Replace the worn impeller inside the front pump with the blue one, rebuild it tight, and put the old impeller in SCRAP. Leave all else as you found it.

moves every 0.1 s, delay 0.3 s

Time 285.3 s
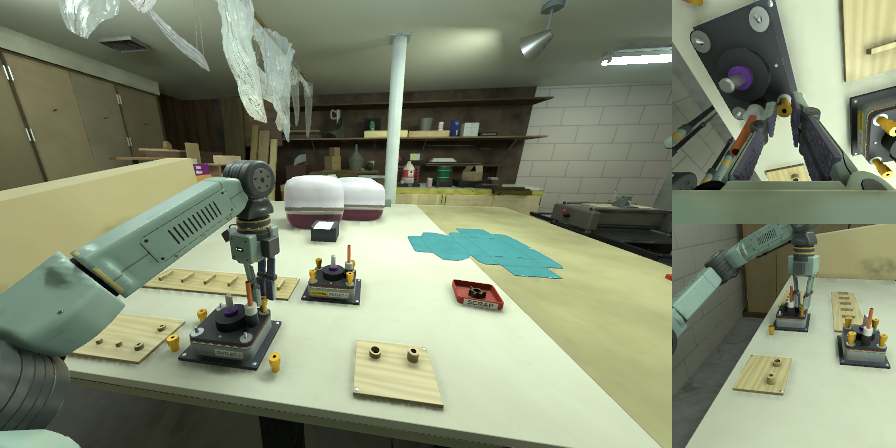C516 R457573352500600500551500586017e420552279

R499502500499555500500e499502500
R499502500499554500500e499501500
R499501500500554500500e500500499
R499501500500551500500e500500499
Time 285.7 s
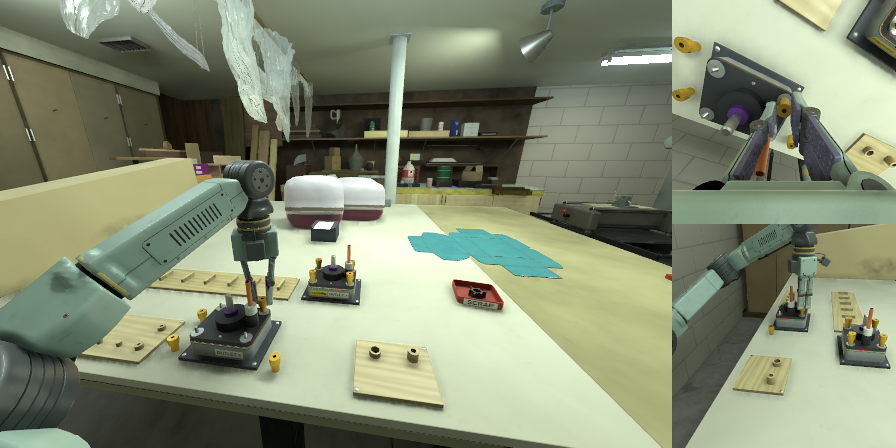C516 R457573352500600500598500520018e420553280

R499501500500532500500
hold
hold
hold
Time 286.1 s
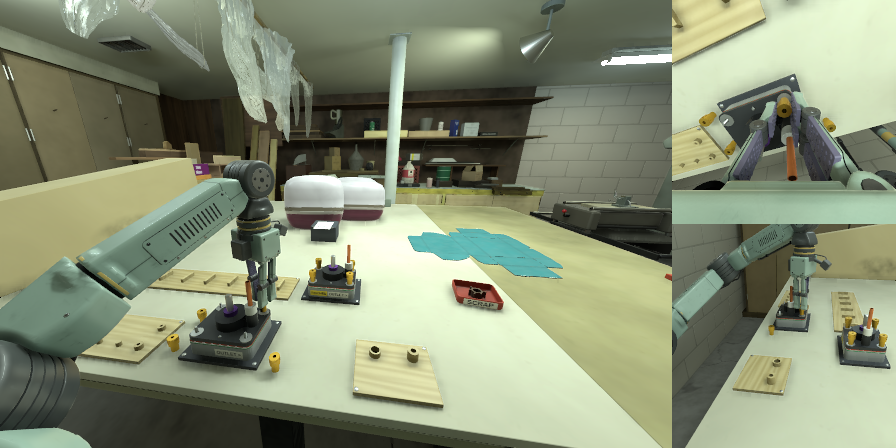C516 R457573352500600500583500444017e420553280

R499501500500499500510
R499501500500495500506
R499501500500477500500
R500500500500459500500
